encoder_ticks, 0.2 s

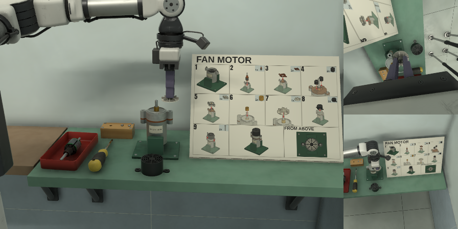R joints -4 103 88 89 76 93 5, 654 -367 193, 0 0 -100, -100 0 0, 13. Torso joints 627. Camera -285 -422 472, 94 5 -34, 6 -100 0
2005,3225,3048,3055,2918,3102,2104,13,627

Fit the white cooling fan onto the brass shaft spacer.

1964,3226,3044,3036,2919,3112,2163,10,627
